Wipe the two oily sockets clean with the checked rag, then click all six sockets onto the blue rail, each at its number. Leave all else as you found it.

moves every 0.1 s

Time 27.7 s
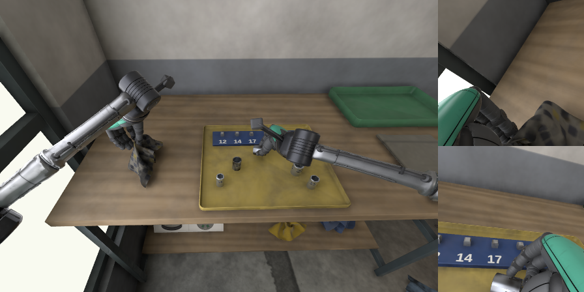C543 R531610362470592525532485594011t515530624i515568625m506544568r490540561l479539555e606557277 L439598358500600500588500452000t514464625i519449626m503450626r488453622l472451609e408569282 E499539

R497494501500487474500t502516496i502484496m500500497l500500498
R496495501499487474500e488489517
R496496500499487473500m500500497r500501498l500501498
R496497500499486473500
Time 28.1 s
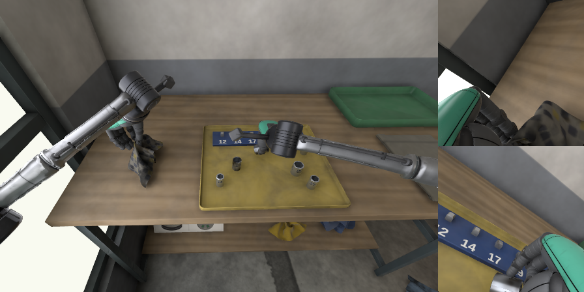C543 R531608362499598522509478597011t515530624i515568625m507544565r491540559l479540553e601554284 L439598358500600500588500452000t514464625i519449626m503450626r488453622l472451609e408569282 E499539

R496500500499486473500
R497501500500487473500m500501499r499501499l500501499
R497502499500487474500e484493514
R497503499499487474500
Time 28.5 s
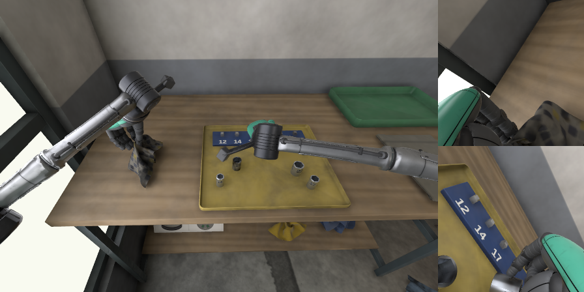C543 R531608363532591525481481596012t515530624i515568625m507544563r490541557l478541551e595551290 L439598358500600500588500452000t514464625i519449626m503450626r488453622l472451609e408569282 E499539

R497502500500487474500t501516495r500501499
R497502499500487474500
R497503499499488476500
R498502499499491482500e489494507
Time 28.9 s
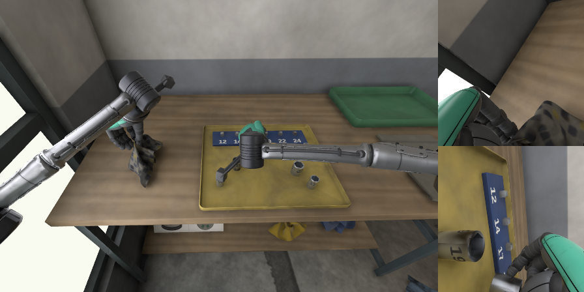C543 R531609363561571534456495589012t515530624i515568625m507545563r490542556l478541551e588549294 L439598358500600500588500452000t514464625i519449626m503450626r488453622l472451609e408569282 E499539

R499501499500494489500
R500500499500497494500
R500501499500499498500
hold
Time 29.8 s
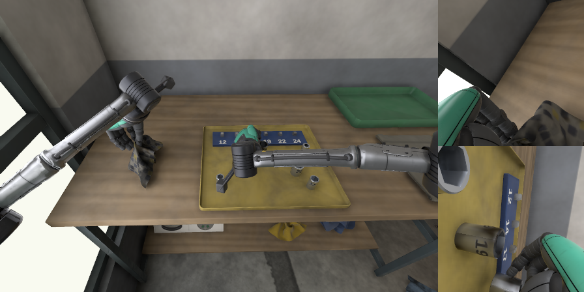C543 R530611362568563539450500587012t515530624i515568625m507545563r490542556l478541551e584550296 L439598358500600500588500452000t514464625i519449626m503450626r488453622l472451609e408569282 E499539

R494511495504500494500
R496509496
R498505498
R500502499
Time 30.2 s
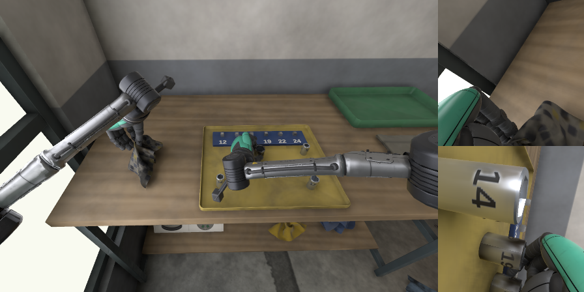C543 R528614361571556541450499587012t515530624i515568625m507545563r490542556l478541551e581552297 L439598358500600500588500452000t514464625i519449626m503450626r488453622l472451609e408569282 E499539

hold
hold
Rt501515496r500501499l500501500
R501500500t500507498i501492498r500501500
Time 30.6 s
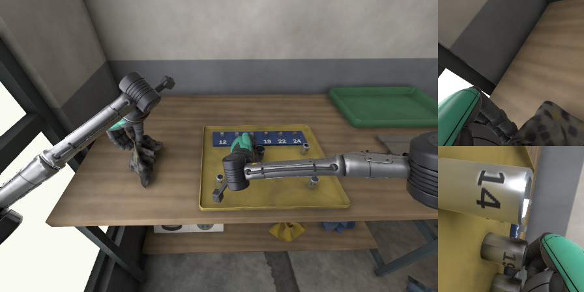C543 R528615361571556541450499587012t515530624i515568625m507545563r490542556l478541551e581552297 L439598358500600500588500452000t514464625i519449626m503450626r488453622l472451609e408569282 E499539

Rt501500500i500501500r500499500l500499500
Rt500499500r500499500l500499500
R500500500t500498500i500501500
Rt500498500i500502500
Rt500497500i500503500
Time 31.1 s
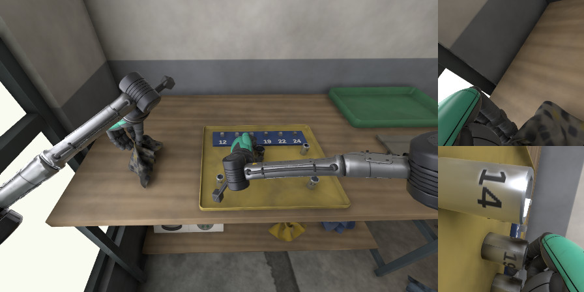C543 R528615361571556541450499587016t515527624i515571625m507545563r490542556l478541551e581552297 L439598358500600500588500452000t514464625i519449626m503450626r488453622l472451609e408569282 E499539

Rt500489500i500509500m500499505r500499504l501499503
Rt500488500m500500506r500499503
Ri500504500m500500506r500499507l501499506
Rm500500506
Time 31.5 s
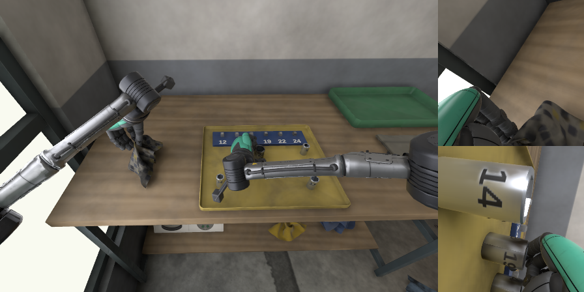C543 R528615361571556541450499587031t514516624i515579625m507544569r490540561l479540556e581552297 L439598358500600500588500452000t514464625i519449626m503450626r488453622l472451609e408569282 E499539

Rm500499505r500500503
Rr500500502l500500502
Rm500500502r500500502l500500502
hold
Rr500500502
Rl500499501
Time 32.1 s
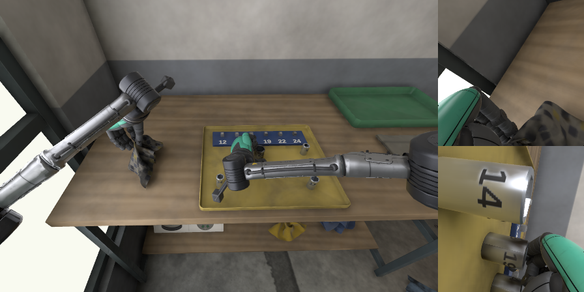C543 R528615361571556541450499587031t514515624i515578625m507544574r490540566l479540559e581552297 L439598358500600500588500452000t514464625i519449626m503450626r488453622l472451609e408569282 E499539

R500497500
R500493500
R500483499
R500470499e506484502
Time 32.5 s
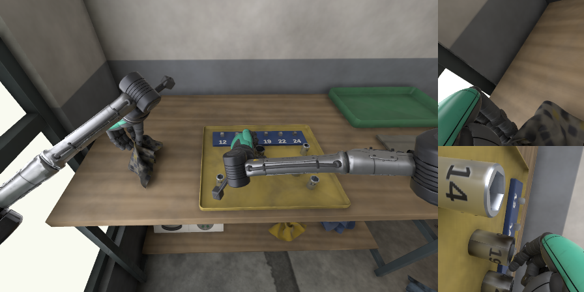C543 R528610361571556541450499587031t514515624i515578625m507544574r490540566l478539560e582551297 L439598358500600500588500452000t514464625i519449626m503450626r488453622l472451609e408569282 E499539

R500466500
R500471500
R501483500
R500493500
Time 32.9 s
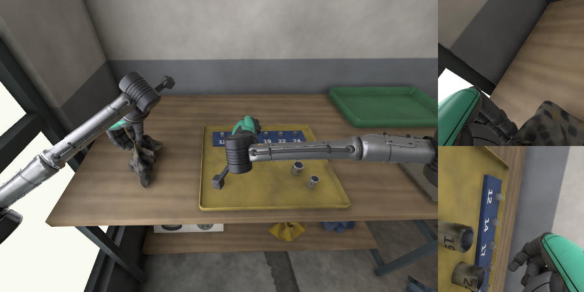C543 R528600361571557541450499587031t514515624i515578625m507544574r490540566l478539560e584545298 L439598358500600500588500452000t514464625i519449626m503450626r488453622l472451609e408569282 E499539

R500498500
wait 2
Rt501499500i501502500m500500501
Rt500493501i502509501m499501513
Rt500483501i504517501m498514535
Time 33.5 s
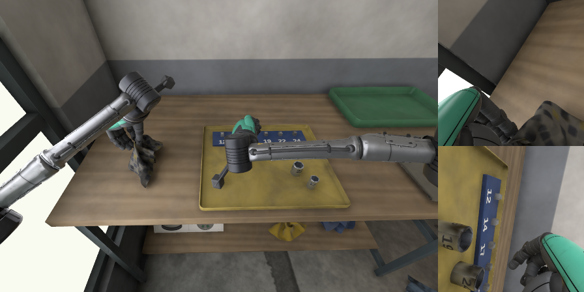C543 R528600361571556541450499587038t515511625i516584626m506543582r490540566l478539560e584545298 L439598358500600500588500452000t514464625i519449626m503450626r488453622l472451609e408569282 E499539

Rt500477499i507523499m499544547
Rt501480498i506516499m501554536
Ri505510498m502547516
Rt500495499m501525502
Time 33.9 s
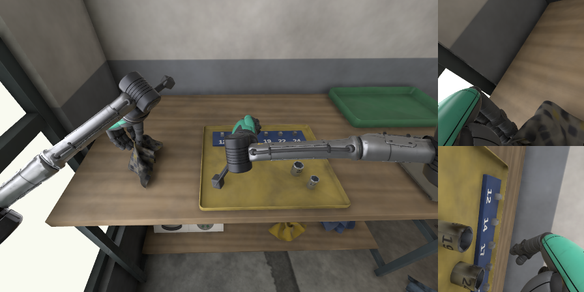C543 R528600361571556541450499587096t515489623i523603625m506595626r490540566l478539560e584545298 L439598358500600500588500452000t514464625i519449626m503450626r488453622l472451609e408569282 E499539

Rm500511499
Ri500499500m500501499
R500500500500502501500t500506502i500493501m500493500
R500500500500504503500t500511501i500488501m500488500
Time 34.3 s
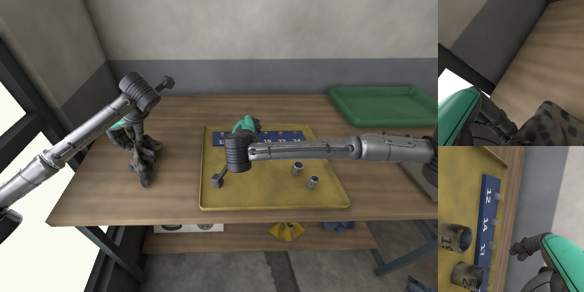C543 R528600361572557540452499588095t515490624i523600625m506601625r490540566l478539560e584546298 L439598358500600500588500452000t514464625i519449626m503450626r488453622l472451609e408569282 E499539

R501499501500506506500t500515501i500487500m500488500
R501499501501509509500t500512500i500489500m500488500
R502500502501512512500t500510500i500489500m500488500
R502500502501514513500t500511500i500495500m500490500
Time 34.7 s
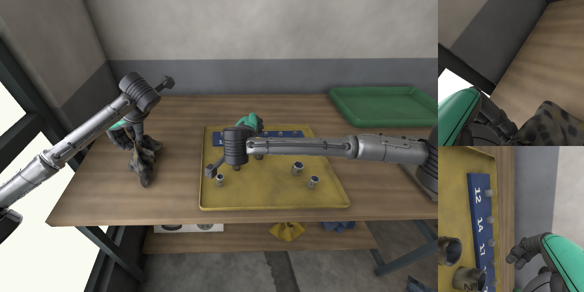C543 R529600361568567530466492594064t515506625i523585626m506585625r490540566l478539560e583548297 L439598358500600500588500452000t514464625i519449626m503450626r488453622l472451609e408569282 E499539

R502500502501514513500t500505500i500496500m500495500
R502500502501514513500t500504500i500497500m500497500e498503500
R502499502501514513500i500499500
R502499502501513513500t500510499i500495500m500494499r500500498l501501498
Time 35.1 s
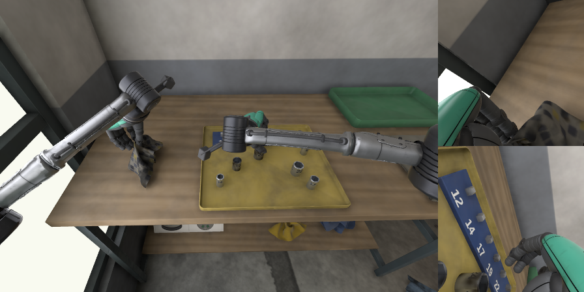C543 R529600362559579518488487598055t515512625i523582626m506580625r490540566l478539560e582550297 L439598358500600500588500452000t514464625i519449626m503450626r488453622l472451609e408569282 E499539

R502501501501513513500t500501500i500499500m500499500r499500500l501500500
R502500502501514513500t500509499i500494499m500496499r500500499l500500499
R502500502501514514500t500497501i500501500m500503501r500500501l500500501
R503500501501514513500t500497500
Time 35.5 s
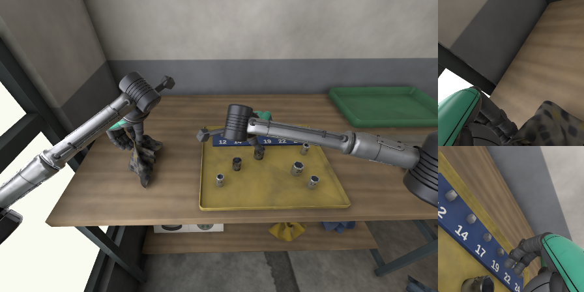C543 R529601362544589509511485598047t515517625i523579625m506579625r490540566l479539559e582552297 L439598358500600500588500452000t514464625i519449626m503450626r488453622l472451609e408569282 E499539

R504500501501514513500
R503500501501514513500m500501500
R503500502501514513500e502503498
R503501501501513513500
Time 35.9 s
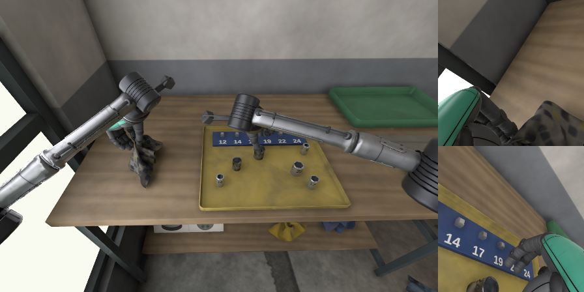C543 R530602362530595503531488594053t515513624i523581626m506580626r490540566l479539560e583555296 L439598358500600500588500452000t514464625i519449626m503450626r488453622l472451609e408569282 E499539

R503500501501513513500
R503501501501514513500
R504501501501514513500
R503501501501513512500
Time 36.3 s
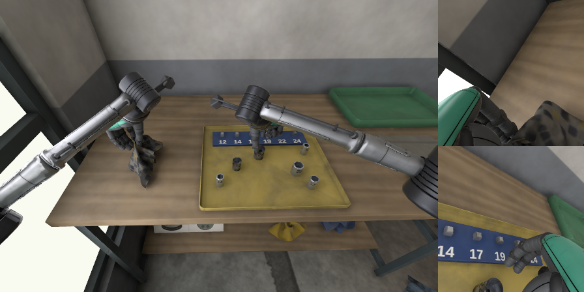C543 R531602363509600500553496585053t515513624i523581626m506580626r490540566l479539560e584557294 L439598358500600500588500452000t514464625i519449626m503450626r488453622l472451609e408569282 E499539

R502500500501510510500
R501500500501507507500
R501500500500504504500
hold
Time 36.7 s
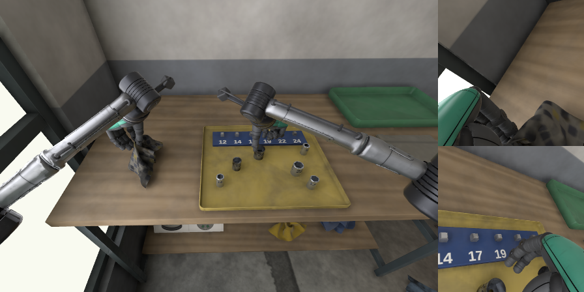C543 R531603363500600500561500579053t515513624i523581626m506580626r490540566l479539560e585559293 L439598358500600500588500452000t514464625i519449626m503450626r488453622l472451609e408569282 E499539

hold
R500500500500501500500t500501500m500499500
R500502500500504500500t500505500i500495500m500495500
R500506500500507500500
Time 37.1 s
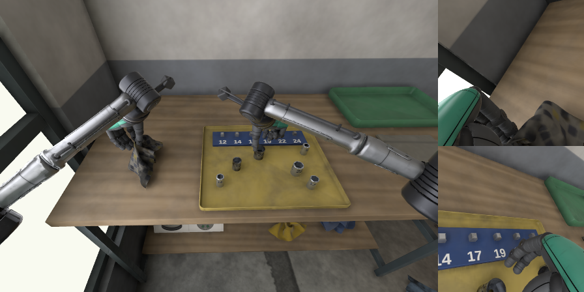C543 R531603363499600500564500577048t515515624i523578626m506578626r490540566l479539560e585559293 L439598358500600500588500452000t514464625i519449626m503450626r488453622l472451609e408569282 E499539

R499513500500509500500t500505500i500495500m500495500
R500518500500511499500t500504500i500495500m500495500
R500518500500508499500t500504500i500494500m500495500e492504502
R500514500500504500500t500504500i500494500m500495500
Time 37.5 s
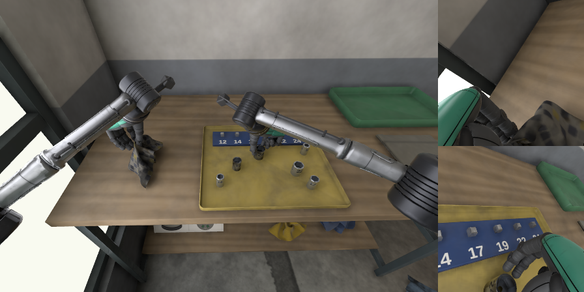C543 R531610363500600500573500568036t515520624i523571626m506572626r490540566l479539560e581562294 L439598358500600500588500452000t514464625i519449626m503450626r488453622l472451609e408569282 E499539

R500507500t500504500i500494500m500495500
Rt500504500i500494500m500494500
Rt500504500i500494500m500494500
Rt500504500i500499500m500494500
Rt500505499i500497499m500498499
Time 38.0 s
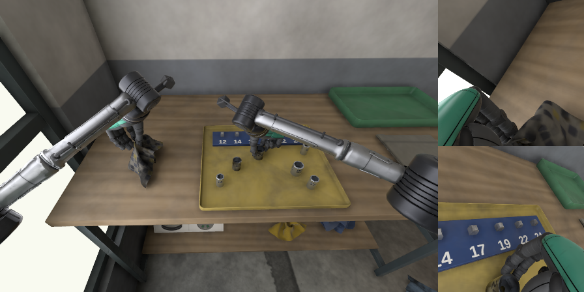C543 R531611363500600500573500568028t515523625i524566626m506565626r490540566l479539560e580562294 L439598358500600500588500452000t514464625i519449626m503450626r488453622l472451609e408569282 E499539

Rt501515496i499492497m500494496r500500497l500500498 L501499499500500499500
R500500500t502523493i498488496m500490495 L505497498500499496500
R500499500r500500497l501500497 L511493496500498492500
R500496500t502523493i498488497m500489496r500500497l501501497 L521486493500497485500e503501501
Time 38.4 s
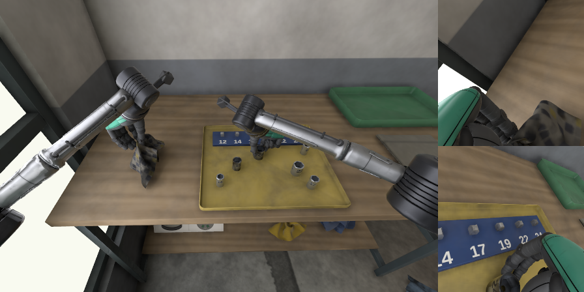C543 R531611363500600500573500568025t515525624i523565625m506565625r490540563l479539558e580562294 L442596358505600500588495453000t514464625i519449626m503450626r488453622l472451609e408569281 E499539

R500492500r500500497 L531481490499496478500e504501502
R500482500t502523493r500500497l500500498 L538478488499496474500e505502502
R499473499500501500500i498487496m499488496r500500497l500500498 L541478488499495472500e501500501
R495462496500504500500t502525492i498486495m499488495l500500498 L542479489500495470500e495496500
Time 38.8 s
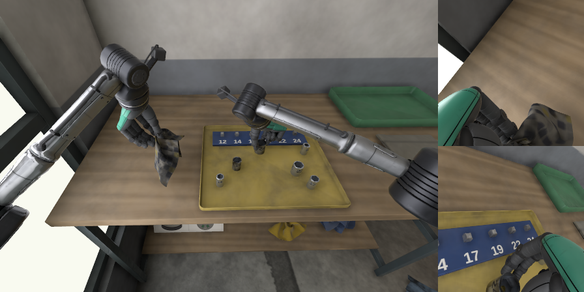C543 R531605363500600500574500567025t515525624i524565626m506565625r490540560l479540555e581560294 L458588353540592501584464459000t513464625i519449626m503450626r488453622l472451609e410570282 E499539

R489457493500507500500r500501497l500501498 L541481490499495470500e491495498
R483456490500511500500l500501498e484478513 L539484490499495471500e490496496
R477458487500514500500e484453518 L537486491499495472500e495504493
R474457485500516500500e482429519 L536489492499495472500
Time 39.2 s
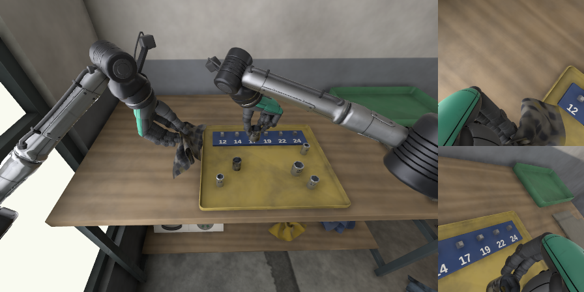C543 R523585358500600501584500554025t515525624i524565625m506565625r490541557l478541552e575549300 L478579349576564505562429465000t513464625i519449626m503450626r488453622l472451609e407569281 E499539

R475455484499518500500i498487496r499501499l500501499e477422513 L536490493499495471500
R477455484499518500500e472428505 L534492494500495470500
R477457485499517500500e469440499 L531493494500495470500
R481467488499514500500r500502499e473456496 L526495495500495470500
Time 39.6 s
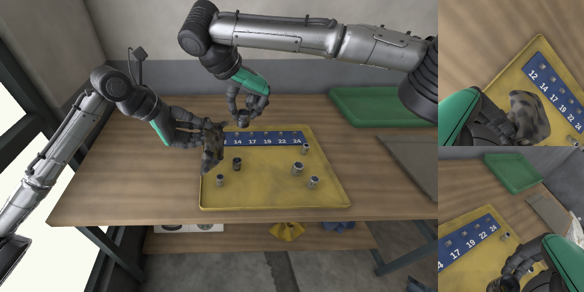C543 R513568352500600501595500531025t515525624i523565625m506565625r490542556l478542551e565520303 L493575347596527511529409470000t513464625i519449626m503450626r488453622l472451609e410579274 E499539

R487478492499509500500e481471495 L523496496500495470500
R494488496500505501500e491485497 L519498497500495470500
L515499497499495471500
L510500497499495471500
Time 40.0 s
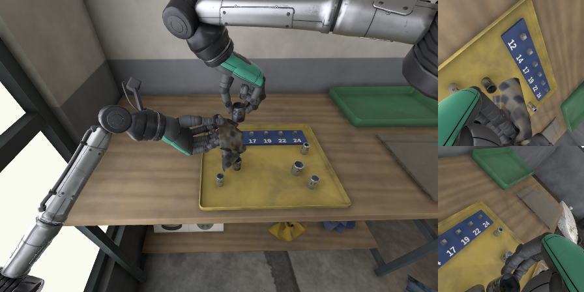C543 R511564351500600501597500525025t515525624i523565625m506565625r490543556l478542551e560512302 L501572346597484519490405471000t513464625i519449626m503450626r488453622l472451609e415591262 E499539

L505500497500495471500
L499502497500494471500
L494502498500494470500
L490503498499495471500
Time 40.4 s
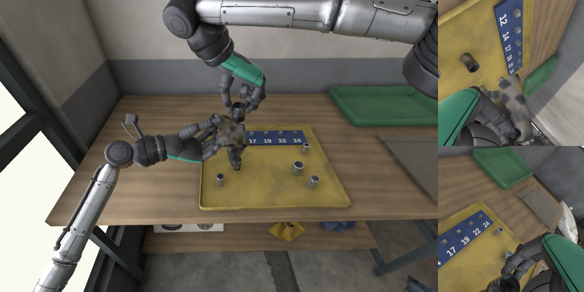C543 R511564351500600501597500525025t515525624i523565625m506565625r490543556l478542551e560512302 L500571345583450525458415470000t513463625i519449626m503450626r488453622l472451609e424600248 E499539

L488503498499495473500e524511472
L489503499500496479500e513506480
L491502499500497486500e503502489
L495501499500498492500e499501495
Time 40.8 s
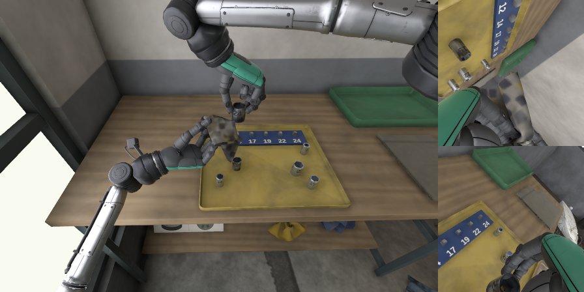C543 R511564351500600500597500525025t515525624i523565625m506565625r490543556l478542551e560512302 L494571345562428530435431467000t513463625i519449626m503450626r488453622l472451609e430604240 E499539

Le499500498
hold
hold
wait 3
R499499499
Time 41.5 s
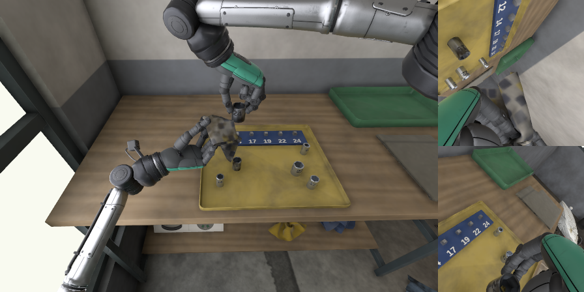C543 R511564351500600501597500525025t515525624i523565625m506565625r490543556l478542551e560512302 L494571345560426530434433467000t513463625i519449626m503450626r488453622l472451609e430604239 E499539

R495499497
R491499495
R486499493e488494499
R483499491e483487497
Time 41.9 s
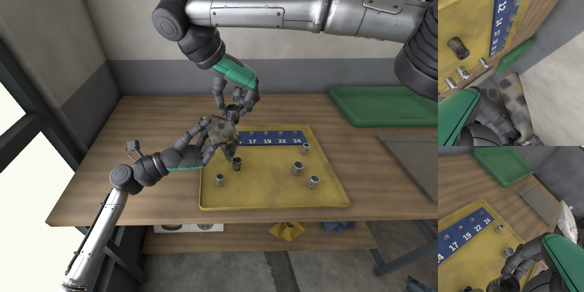C543 R507564349500600500597500525025t515525624i523565625m506565625r490543556l478542551e557511302 L494571345560426530434433467000t513463625i519449626m503450626r488453622l472451609e430604239 E499539

R484498492e485487496
R487499493e489494498
Re495497499
Rt502526492i498486496m500487495
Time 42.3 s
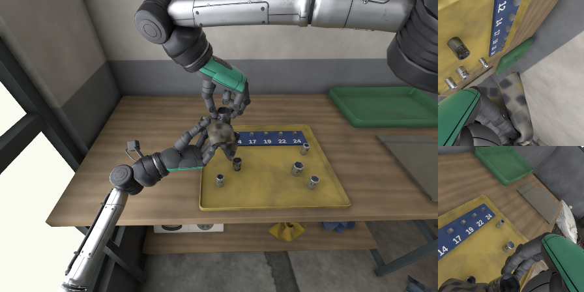C543 R502564346500600501597500525025t515525624i523565625m506565625r490543556l478542551e552508301 L494571345560426530434433467000t513463625i519449626m503450626r488453622l472451609e430604239 E499539

R500499500
hold
hold
hold
R500499500500492500500e502489496 L501499501500502500500
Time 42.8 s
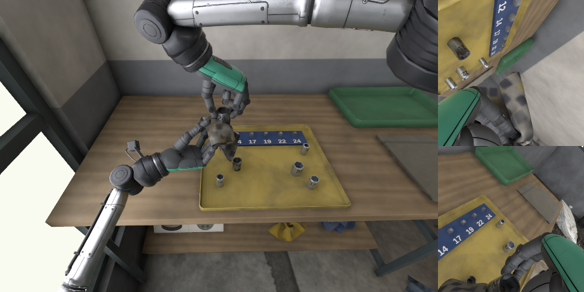C543 R502564346500600500597500526025t515525624i523565626m506565625r490543556l478542551e552508301 L494571345560426530434433467000t513463625i519449626m503450626r488453622l472451609e430604239 E499539

R500499500500482500500 L502499502500503500500
R500498500500470500500e520486494 L503499502500505500500
R500498500500459500500 L503499503500506500500
R499499500500453500500t502527491i498485495 L503499503500507500500
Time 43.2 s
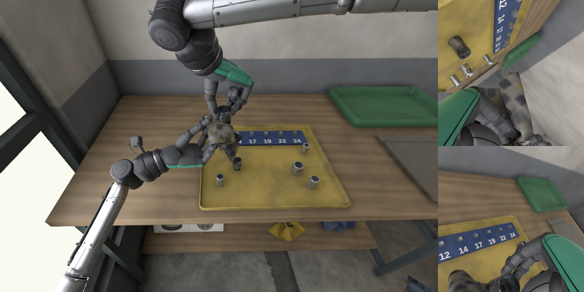C543 R502563347500600500579500561025t515525624i523565626m506565625r490543556l478542551e560502298 L495571346562426527432433471000t513464625i519449626m503451625r488453622l472451609e430603243 E499539

R499499499500451500500 L502499503500508500500
R498499499500450500500 L501499503500508500500
R498500499500450500500 L501498503501508500500
R498500499500451501500e542511489 L501498503501508500500
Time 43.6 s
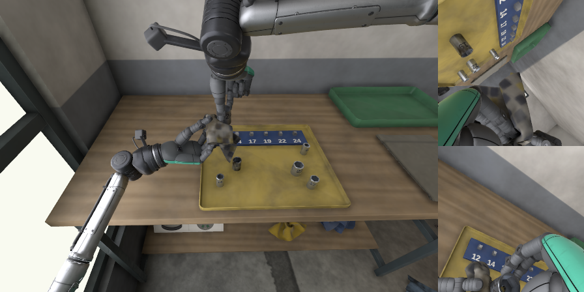C543 R502564347501600499510501599025t515526624i524565626m506565625r490543556l478542551e578504295 L495571347565426518429433480000t513464625i519449626m503451625r488453622l472451609e429601248 E499539

R499499499500451501500 L501498503500508500500
R499499499500450501500 L501499503500508500500
R499499499500450501500e528521492 L501499503500508500500
R500500500501451501500 L501499503500508500500
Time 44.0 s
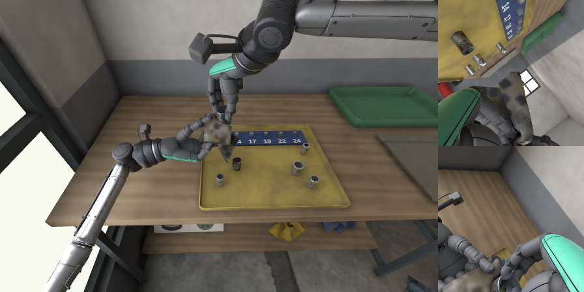C543 R501564346501600498449502586025t515525624i524565626m506565625r490543556l478542551e591511291 L495571348566426511427433488000t513464625i519449626m503451625r488453622l472451609e428599255 E499539

R500499500501451501500 L501499502500508500500
R499500499500451501500 L501499502500507500500
R499500499500451500500e492522510 L501499503500507500500
R499500499500451500500 L502499503500508500500
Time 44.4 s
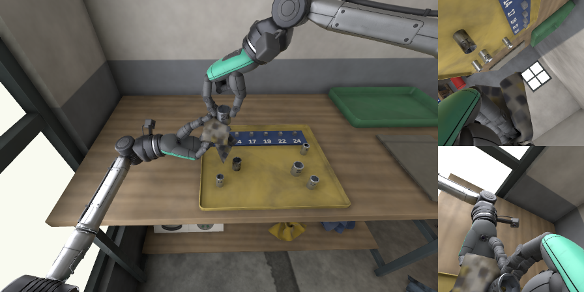C543 R501564346501600499405502532024t514525624i524564626m506565625r490543556l478542551e593521293 L495572348567426504426433496000t513464625i519450626m503451625r488453622l472451609e428597261 E499539

R499500499500450500500 L502498502500508500500
R499501498500451500500e467513518 L502497502500508500500
R499502497500454500500 L502497502500508499500
R499501497500464500500 L502497501500506499500
